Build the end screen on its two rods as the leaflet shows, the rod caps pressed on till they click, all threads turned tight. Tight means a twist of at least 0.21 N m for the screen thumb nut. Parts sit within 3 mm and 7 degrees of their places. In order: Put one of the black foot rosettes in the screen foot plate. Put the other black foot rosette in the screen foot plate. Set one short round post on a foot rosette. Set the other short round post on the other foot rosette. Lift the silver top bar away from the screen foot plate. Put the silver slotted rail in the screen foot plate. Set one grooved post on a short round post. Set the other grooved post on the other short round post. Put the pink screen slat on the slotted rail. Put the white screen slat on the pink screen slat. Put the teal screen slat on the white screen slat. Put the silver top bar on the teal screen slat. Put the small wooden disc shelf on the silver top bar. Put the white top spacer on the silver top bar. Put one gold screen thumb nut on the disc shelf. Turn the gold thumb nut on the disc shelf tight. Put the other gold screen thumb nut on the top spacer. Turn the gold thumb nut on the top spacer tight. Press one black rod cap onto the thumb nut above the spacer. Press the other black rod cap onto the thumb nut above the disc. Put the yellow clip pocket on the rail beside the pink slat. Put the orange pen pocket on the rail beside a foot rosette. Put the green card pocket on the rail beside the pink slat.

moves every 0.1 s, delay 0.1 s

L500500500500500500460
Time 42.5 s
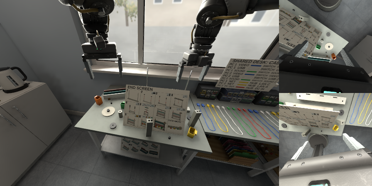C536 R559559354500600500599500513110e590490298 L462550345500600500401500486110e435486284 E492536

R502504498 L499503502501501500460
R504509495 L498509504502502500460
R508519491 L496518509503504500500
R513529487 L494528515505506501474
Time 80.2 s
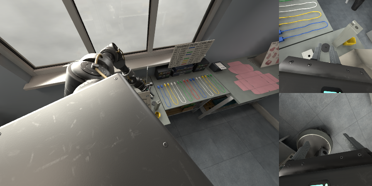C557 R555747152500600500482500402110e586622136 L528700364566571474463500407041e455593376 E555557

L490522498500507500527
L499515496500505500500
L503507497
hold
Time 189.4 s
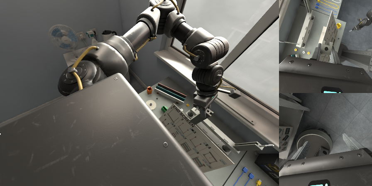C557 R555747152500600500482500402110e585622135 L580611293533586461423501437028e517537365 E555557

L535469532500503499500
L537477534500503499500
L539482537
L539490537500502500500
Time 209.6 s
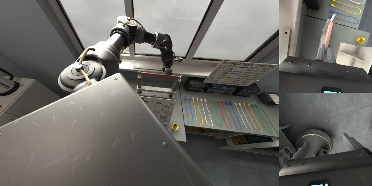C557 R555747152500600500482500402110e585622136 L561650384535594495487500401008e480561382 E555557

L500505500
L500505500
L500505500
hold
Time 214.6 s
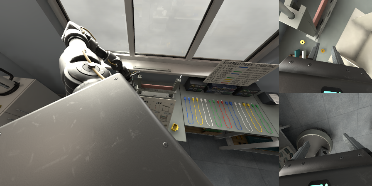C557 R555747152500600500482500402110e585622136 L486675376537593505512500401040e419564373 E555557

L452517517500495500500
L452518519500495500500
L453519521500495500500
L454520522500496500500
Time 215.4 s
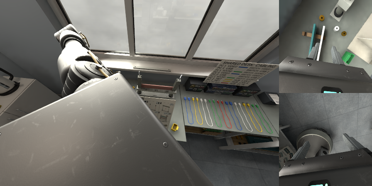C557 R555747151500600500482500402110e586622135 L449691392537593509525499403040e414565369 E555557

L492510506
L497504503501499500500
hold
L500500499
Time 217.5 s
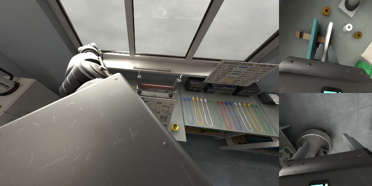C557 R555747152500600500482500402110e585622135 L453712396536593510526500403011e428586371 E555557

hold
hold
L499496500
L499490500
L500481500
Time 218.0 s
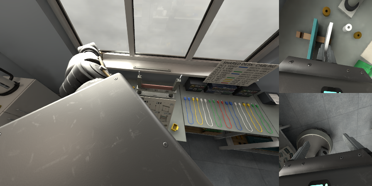C557 R555747151500600500482499402110e585622135 L452711396536593510526500403008e427586371 E555557

L501472499
L506464494499501501500
L513460486499503501500
L522460479500504500500
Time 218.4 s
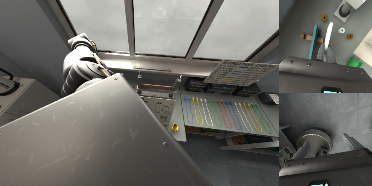C557 R555747151500600500482499402110e585622135 L454698394536593509525500403008e422575372 E555557

L528462475500504500500
L533465472499504500500
L535468472499505500500
L537469474499505500500
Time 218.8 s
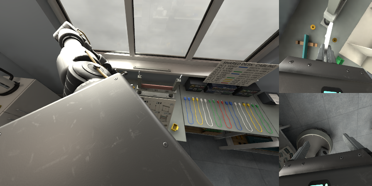C557 R555747152500600500482500402110e585622136 L466682383536593507519500402008e414563369 E555557

L538470477500505500500
L541470480500505501500
L543470483499505501500
L544470489499505500500
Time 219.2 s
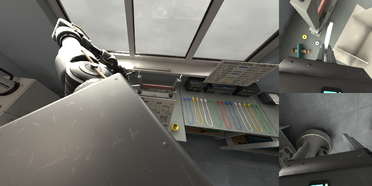C557 R555747152500600500482500402110e586622136 L483670374536593505512500401008e413560369 E555557

L545470495500505500500
L546471500500505501500
L547473504500505501500
L549474508500505500500
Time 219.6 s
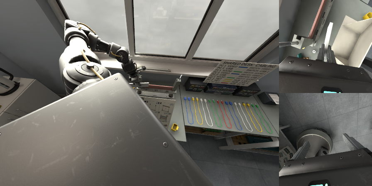C557 R555747152500600500482500402110e586622136 L502657372536593502505500400008e421562373 E555557

L548476510500505500500e541500516
L550478509500505501500
L551480508500505501500
L552484505500504501500
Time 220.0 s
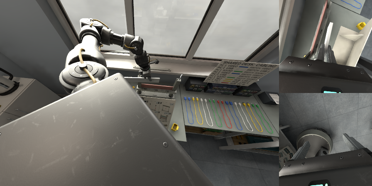C557 R555746151500600500482499402110e586621135 L522646376535594499497500400008e438562380 E555557

L553487503500504500500
L554489500500504500500
L553492499501504500500
L549494499501504500500
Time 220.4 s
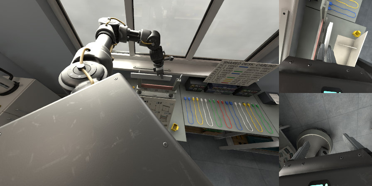C557 R555746151500600500482499402110e586621135 L545641376535594496491499400008e459562383 E555557

L542498502500503500500
L529502507500502500500
L514505512
L504507516
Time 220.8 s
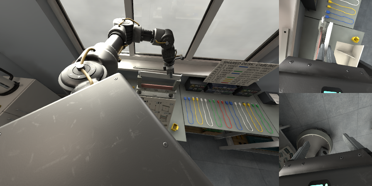C557 R555746152500600500482500402110e585621135 L560641378534594495487500401008e476562383 E555557

L501508516
L501508513
L501508506
L500506501
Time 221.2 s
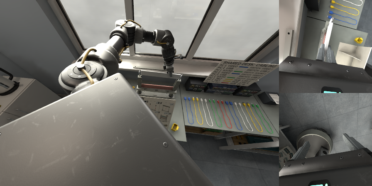C557 R555746151500600500482499402110e586621135 L562645384534594495487500401008e479564382 E555557

hold
L499500500
hold
L500500500
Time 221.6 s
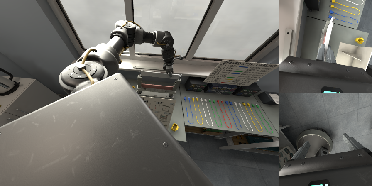C557 R555746152500600500482500402110e586621135 L562646384535594495487500401008e479565382 E555557

L500501500
L499503499
L498505499
L498506500
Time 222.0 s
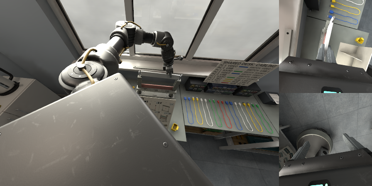C557 R555746152500600500482500402110e586621135 L561647384534594495487500401008e479565382 E555557

L499505500
L501503500
L502503500
L502503500
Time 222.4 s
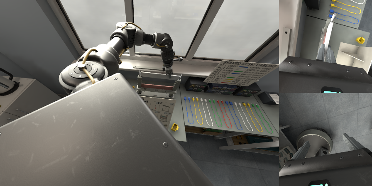C557 R555746151500600500482499402110e586621135 L561649384535594495487500401008e479566382 E555557

L501504499
L500505500
L499505500
L499505500
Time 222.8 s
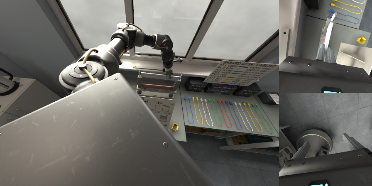C557 R555746152500600500482500402110e586621135 L562651384535594495487500401008e480567382 E555557

L500504500
hold
hold
hold
L499505500500500499500
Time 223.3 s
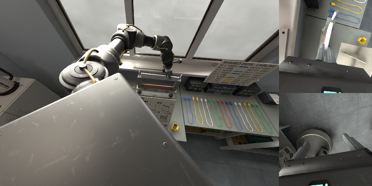C557 R555746151500600500482500402110e586621135 L562652384534594495487500401008e480568381 E555557

L499512500500500498500
L498518500500500498500
L498522500500500498500
L499527500
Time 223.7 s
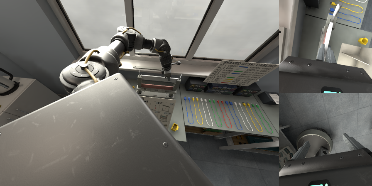C557 R555746151500600500482500402110e586621135 L561658384537593495487500401008e479571381 E555557

L500531500
L500527500
L500521499
L499515500
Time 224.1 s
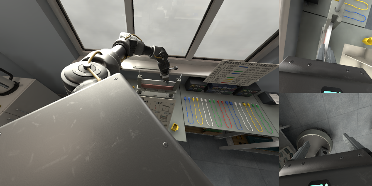C557 R555746151500600500482500402110e586621135 L561670384538593495487500401008e480577379 E555557

L499510500
L500504500
hold
hold
hold
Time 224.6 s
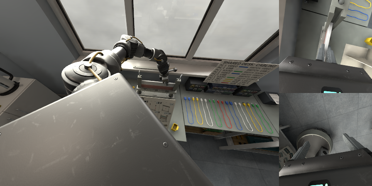C557 R555746152500600500482500402110e586621135 L561673384538593495487500401008e481580379 E555557

L500501500500500500532
hold
hold
hold
hold
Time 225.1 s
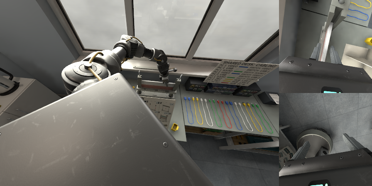C557 R555746151500600500482500402110e586621135 L561673384538593495487500401038e481580379 E555557

hold
L499498500
L497493500
L494486501e493488504
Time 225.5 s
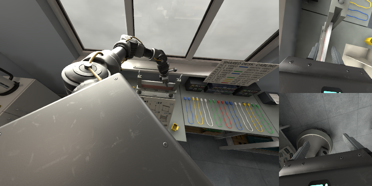C557 R555746152500600500482500402110e586621135 L561673384538593495487500401040e481580379 E555557

L489475502500499500500
L483466504500498500500
L476461507500497500500
L470458510499496500500
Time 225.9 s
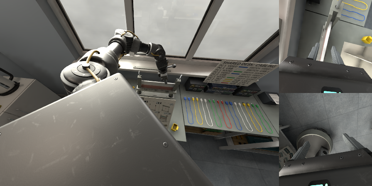C557 R555747152500600500482500402110e585622135 L555662385538593496489500401040e474574381 E555557

L463462515499496500500
L459469519500496500500
L455480522500496501500
L452489524499496501500
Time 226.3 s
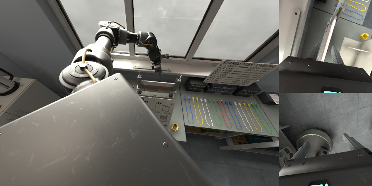C557 R555747152500600500482500402110e585622135 L540647392538592499495501400040e458565383 E555557

L452499525499496500500
L451506525500496500500
L451513523500495500500
L452516522500495500500
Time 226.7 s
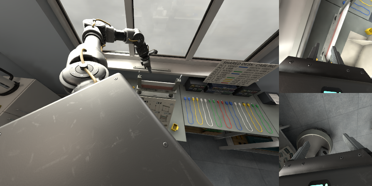C557 R555746151500600500482500402110e585622135 L519647403538593500501500400040e441562381 E555557

L452520519500495500500
L452522516500496500500
L451523512500496500500
L451523509501495500500
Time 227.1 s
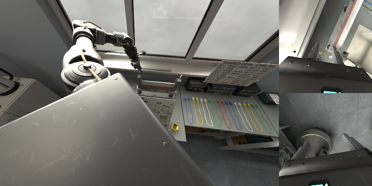C557 R555746151500600500482500402110e585622135 L499656410538593502508499400040e429563377 E555557

L450524504501495500500
L451524500500495500500
L450525496500495501500
L451525493500496500500
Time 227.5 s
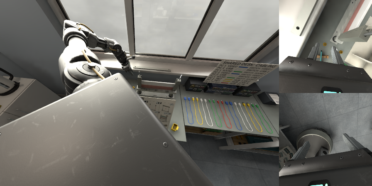C557 R555746152500600500482500402110e586622135 L478666412537593506515500401040e419562373 E555557

L452526489500496500500
L453527487500496500500
L455528487500496500500
L457529487500496500500
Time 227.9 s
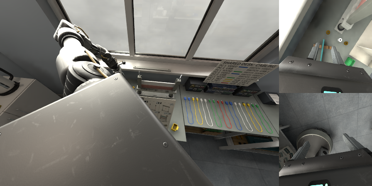C557 R555746152500600500482500402110e586622135 L457678408537593508521500402040e414561370 E555557

L463531490500496500500
L472531494500497500500
L485527498
L495519500500499500500e512515504
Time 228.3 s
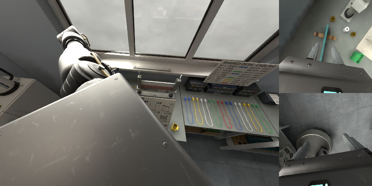C557 R555746151500600500482500402110e586622135 L443692404536593509526499403040e416569370 E555557

L500509501
L501502501
hold
hold
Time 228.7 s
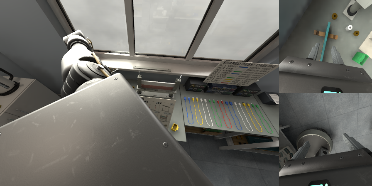C557 R555747152500600500482500402110e585622135 L443694404536593509526500403040e418571371 E555557

L502505500501500500489
L505512501
L509521502
L511527503
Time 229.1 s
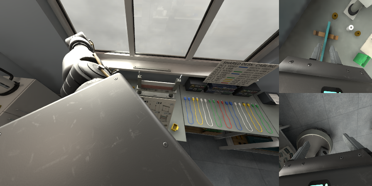C557 R555747152500600500482500402110e586622135 L444697405536593510526500403029e420573371 E555557

L511529502
L510526503
L508519502
L505513501
